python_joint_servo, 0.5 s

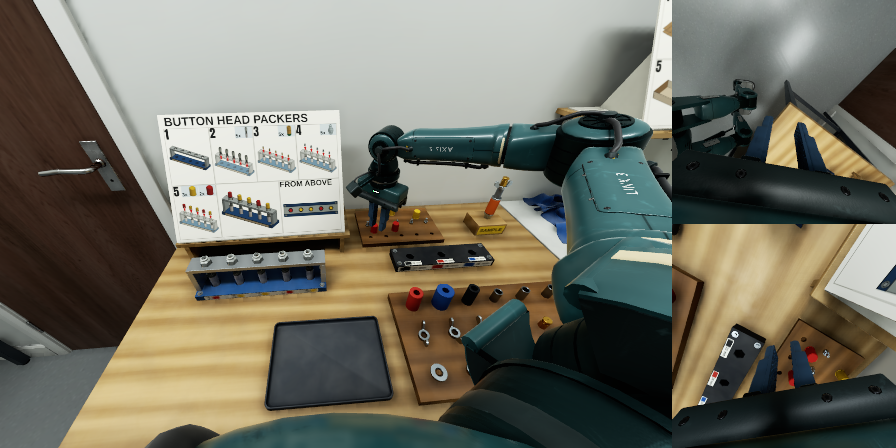R joints 105 63 -114 92 -84 80 99, 472 -384 98, -1 -1 -100, 95 32 -1, 18. L joints 143 77 -123 125 -71 99 -44, 329 329 238, 1 1 -100, 100 0 1, 29. Torso joints 374. Base. Head -30 39. Camera 103 -44 493, 67 -39 -63, -51 -86 0
right.servo_j([1.827, 1.107, -1.987, 1.613, -1.471, 1.392, 1.724])
right.gripper.move(0.018)
left.servo_j([2.497, 1.346, -2.151, 2.179, -1.238, 1.734, -0.772])
left.gripper.move(0.029)
torso.move(0.374)
base.move(0.000, 0.000, 0.000)
head.move(-0.530, 0.680)

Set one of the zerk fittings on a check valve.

right.servo_j([1.701, 0.854, -1.994, 1.072, -1.353, 1.333, 2.145])
left.servo_j([2.497, 1.345, -2.151, 2.180, -1.237, 1.735, -0.771])
